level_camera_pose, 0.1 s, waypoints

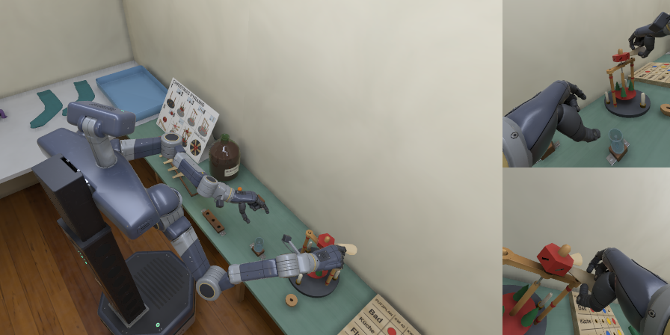R 370 1066 561, 54 83 16, 77 -56 30, 15, tips 17 26 107, 17 66 108, 7 45 65, -10 43 57, -22 41 52. L 96 1106 768, 49 82 -31, -87 41 -29, 48, tips 15 -4 125, 15 -90 126, 6 -44 74, -10 -40 66, -21 -39 59. Base. Camera 1304, 5 73 68, 100 -6 0
R592766390554583516577444530015t500500500i500500500m500500500r500500500l500500500 L524777442549582469413541471048t500500500i500500500m500500500r500500500l500500500 B500500500

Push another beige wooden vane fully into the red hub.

R597766393547583530566444550000t500502499i500495499l501499500 L524776442549582469413541471049
